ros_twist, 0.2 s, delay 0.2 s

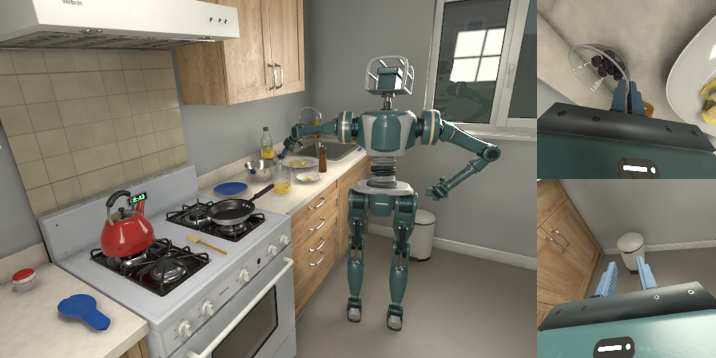R 242 -304 796, 91 -2 -42, -4 -100 -2, 34. L 444 713 957, -1 57 -82, -81 -48 -33, 6. Base. Camera -1736 34 1574, 88 33 -33, 33 -94 -6

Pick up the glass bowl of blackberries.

right_twist: {linear: {x: 0.000, y: 0.000, z: 0.000}, angular: {x: 0.00, y: 0.00, z: 0.00}}
right_gripper: {position: 0.034}
left_twist: {linear: {x: -0.012, y: -0.076, z: 0.112}, angular: {x: -0.13, y: 0.03, z: 0.26}}
left_gripper: {position: 0.005}
cmd_vel: {linear: {x: 0.000, y: 0.000}, angular: {z: 0.00}}
